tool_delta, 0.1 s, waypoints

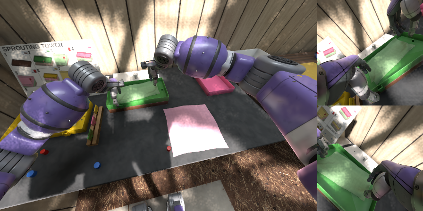R -27 352 450, 0 100 0, -37 0 93, 25, tips 15 27 124, 21 67 125, 4 67 125, -13 67 122. L -200 378 355, 0 100 0, 16 0 -99, 69, tips 15 -4 124, 21 -89 125, 4 -89 126, -13 -90 122. Base. Camera 480, 0 78 63, 100 0 0

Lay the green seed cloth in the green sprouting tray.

R500499499500500500499t500500500i500500500m500501500r500500500 L508524516499500498500t500500500m500500500r500500500 B500500500
